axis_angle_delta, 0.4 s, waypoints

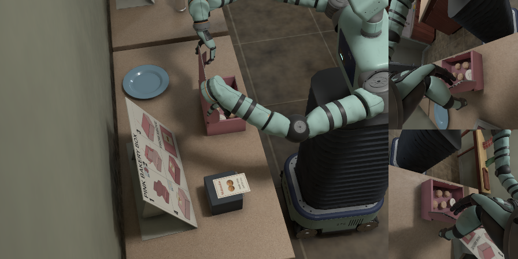R 615 -156 188, 38 7 -92, -59 79 -18, 46, tips 13 8 105, 17 67 106, 3 67 106. L 608 113 188, 37 -5 -93, 59 78 19, 46, tips 13 -10 104, 18 -70 106, 4 -67 105. Base. Camera 715 1206 1496, -2 -61 -79, -99 10 -6

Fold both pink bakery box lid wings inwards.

right position: 0.0 -0.1 0.1; rotation: -0.41 -0.15 0.90 1.3; gripper: 3.3; thumb: 0.0 0.6 0.0; index: 0.0 -0.9 0.0; middle: 0.0 -0.9 0.0
left position: 0.0 0.0 0.0; rotation: 0.20 0.08 -0.98 2.2; gripper: 3.3; thumb: -0.1 -0.6 0.0; index: 0.0 0.6 0.0; middle: 0.0 0.8 0.0
base: 0.0 0.0 0.0
